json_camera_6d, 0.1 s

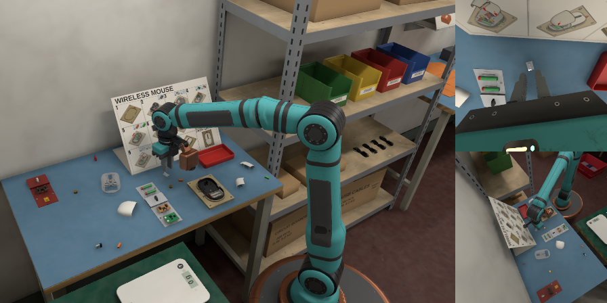R -230 58 1571, -8 81 59, 62 -42 66, 19. Camera 1829, 8 -81 -58
{"arm": {"position": [-0.230, 0.058, 1.571], "rotation": [-0.779, -0.415, 0.469, 0.622, -0.420, 0.661], "gripper": 0.019}}

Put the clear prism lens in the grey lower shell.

{"arm": {"position": [-0.237, 0.070, 1.583], "rotation": [-0.796, -0.402, 0.453, 0.603, -0.456, 0.654], "gripper": 0.019}}
